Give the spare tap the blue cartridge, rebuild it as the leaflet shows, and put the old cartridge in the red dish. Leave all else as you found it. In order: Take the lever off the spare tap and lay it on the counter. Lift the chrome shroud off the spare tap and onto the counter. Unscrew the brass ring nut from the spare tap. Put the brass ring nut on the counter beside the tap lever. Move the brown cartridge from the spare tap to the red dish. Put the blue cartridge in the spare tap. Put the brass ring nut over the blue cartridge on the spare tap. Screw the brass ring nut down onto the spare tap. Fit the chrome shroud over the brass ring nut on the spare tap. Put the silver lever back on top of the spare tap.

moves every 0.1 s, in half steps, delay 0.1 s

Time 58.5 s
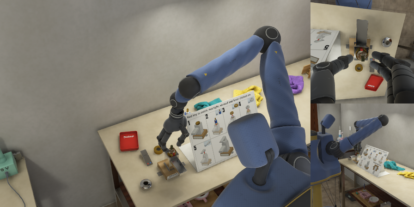C540 R517787515490599495410489457050t500463677i515536678m485535678e620679568

hold
hold
hold
R500498500t500505500i500496500m500495500
R500500502
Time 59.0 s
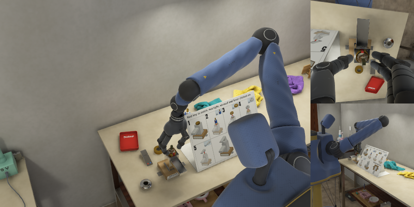C540 R517788515490599495410489457049t500463677i515536678m485535678e620680568

R500500502t500505500i500496500
Rt500505500i500496500m500495500
Rt500505500i500496500m500495500
Rt500505500i500496500
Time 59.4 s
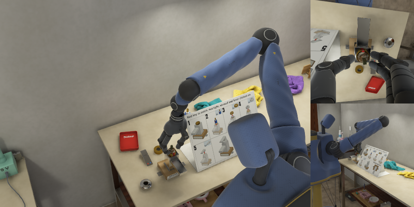C540 R518789515490599495410489457037t500470677i515531678m485529678e620680568

Rt500505500i500496500m500495500
Rt500505500i500496500m500495500
Rt500505500i500496500
Rt500505500i500496500m500495500
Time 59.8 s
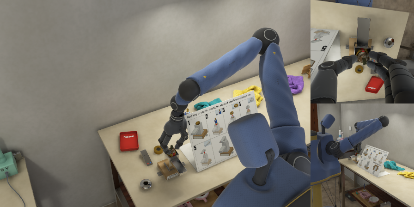C540 R518789515490599495410489457026t500476677i515526678m485523678e620680568

Rt500505500i500496500m500495500
R499500496t500505500i500496500
R499502496t500505500i500496500m500495500
Rt500499500i500496500m500500501
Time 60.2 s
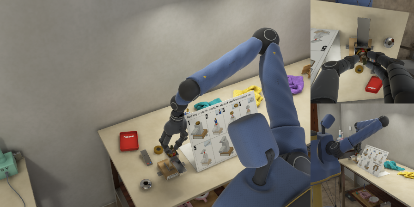C540 R518789515490599495410489457016t500482677i515521678m485519678e620680568

Rt500499500i500496501m500501500
Ri500496501
Ri500495500
R500500498t500507498i500495498m500494498
Rt500521490i500485493m500483493
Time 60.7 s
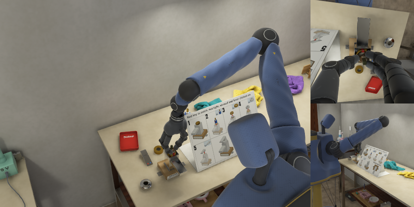C540 R517789515490599495410489457015t500481677i515517679m485519678e620681568

Rt500533482i500475488m500473488
Rt500535479i500472486m500471487
hold
hold
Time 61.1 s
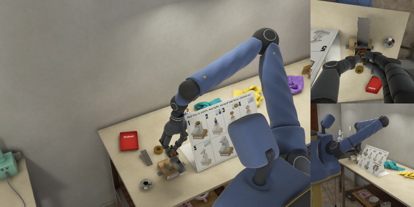C540 R518789515490599495410489457009t500484676i515515677m485516677e620681568

R498492498
R498486498
R499474496
R499462496
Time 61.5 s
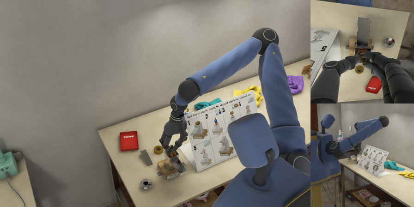C540 R518789515490599495410489457009t500484676i515514677m485516677e620680568

R500456498
R500450498e516480488
R499452496e516480488
R497458496e513482490
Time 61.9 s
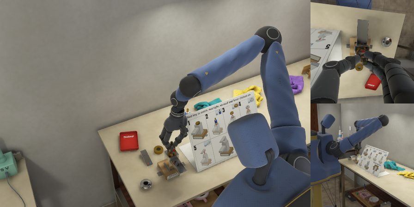C540 R518781515490599495410489457008t500484675i515514677m485516677e623676566

R500472498e509492495
Re504500499
R500502498
hold
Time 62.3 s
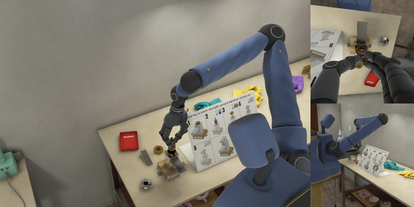C540 R518777516490599495410489457008t500484675i515514677m485516677e624674565

R497498496
R490488503
R478482515
R455492536e476504501
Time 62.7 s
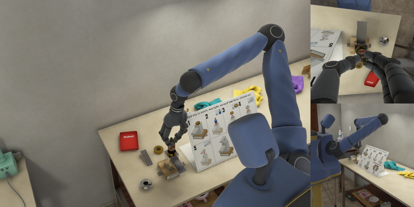C540 R516776516490599495410489457008t500484675i515514677m485516677e623674564

R431514556e456512506
R417528570e443520508
R409534575502498502500e435526511
R409536575e433528509
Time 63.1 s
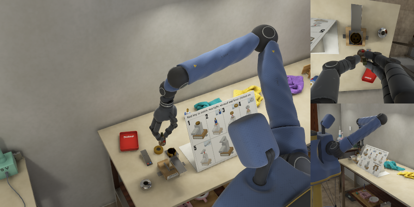C540 R502779529491599494410489457008t500484675i515514677m485516677e611677565

R411538573502498502500e430530507
R411540573e428532504
R411542573502498502500e428534504
R413546574e426536502
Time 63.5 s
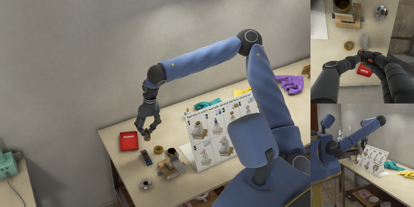C540 R483787545491599494411489456008t500484675i515514677m485516677e595683566

R415548570e423540500
R422550565e427542498
R433554556502498502500e435544499
R456552534e456540504
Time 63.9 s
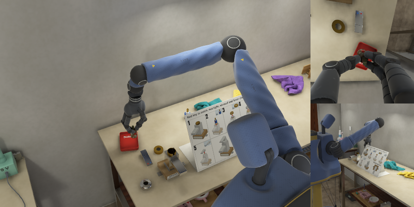C540 R466798559491599494411489455008t500484675i515514677m485516677e580690565

R478548515
R492528503
hold
R499496496502500502500i500474487m500472486
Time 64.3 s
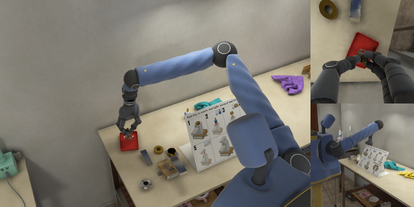C540 R462806563491599494412489454008t500484675i515514677m485516677e577694566

hold
R500502498
R500520498500500502500
R501536496503500504500
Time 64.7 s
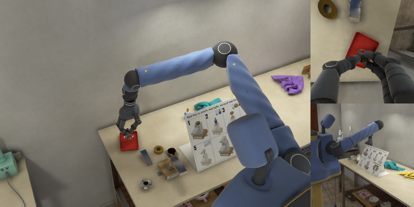C540 R462807563490599495412489454008t500484675i515514677m485516677e577696566

R501538496
R499526496
R499512496
hold
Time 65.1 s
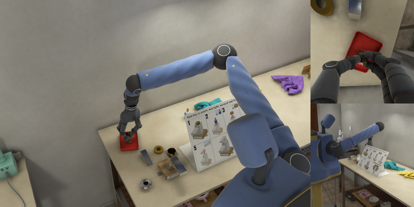C540 R462813563488599496412488454008t500485675i515514677m485516677e577699568

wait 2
R500502498t500518492i500486495m500485494
R499500496t500499500i500499500m500499500
R499500496t500498500i500501500m500501500
Rt500498500i500503500m500502500
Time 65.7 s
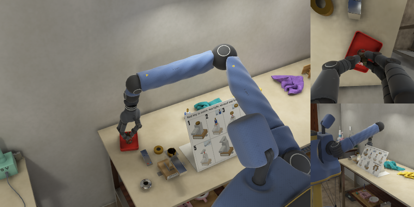C540 R462813563488599496412488454013t500482676i515516677m485518678e577699568

Rt500498500i500504500m500504500
R500494498t500492500i500509500m500508500
R499468496t500485501i500516501m500514500e499482492
R499436496e504464485
R504406497t500493500i500507500m500506500e509452481
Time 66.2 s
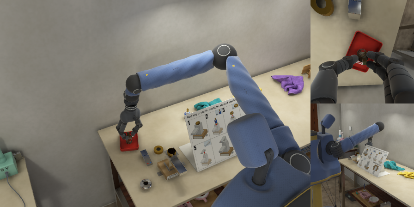C540 R462810563488599496412488454034t500471676i515527678m485527678e578695567

R512396502t500499500i500501500e518450481
R535404517500498498500e537454489
R563424534500496498500e559462500
R587448549498494498500e580474511
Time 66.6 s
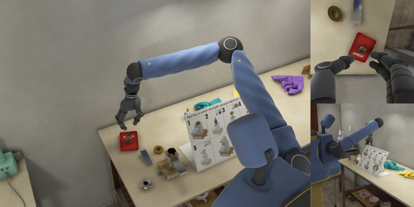C540 R467790565489599496413488453041t500468676i515531678m485531678e587685564

R601466557500494498500e591484516
R607480558500494498500e593490516
R607488556500492498500e591496514
R609492558500492498500e591500514
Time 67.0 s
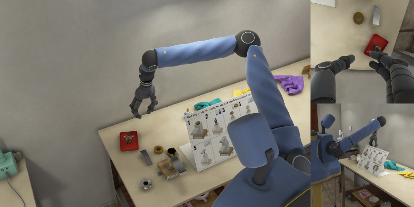C540 R488784578489599495415488449040t500468676i515531678m485531678e608681568

R607498558500492498500e588504512
R609504560500492498500e586506508
R609506558502494498500e582510507
R609510558502494498500e579512505
